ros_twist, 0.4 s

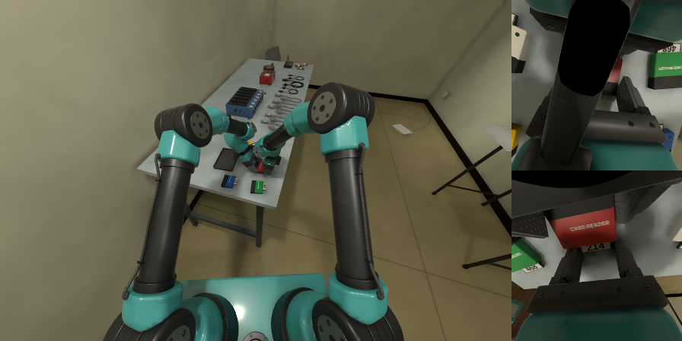R 643 -102 15, 2 6 -100, 94 -35 0, 56. L 661 -34 26, -19 -54 -82, -94 34 0, 70. Camera 47 -3 698, 65 -3 -76, -4 -100 0

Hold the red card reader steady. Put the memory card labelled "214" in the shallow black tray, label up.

right_twist: {linear: {x: 0.000, y: 0.000, z: -0.003}, angular: {x: 0.00, y: 0.00, z: 0.00}}
right_gripper: {position: 0.034}
left_twist: {linear: {x: 0.000, y: 0.000, z: 0.000}, angular: {x: 0.00, y: 0.00, z: 0.00}}
left_gripper: {position: 0.061}
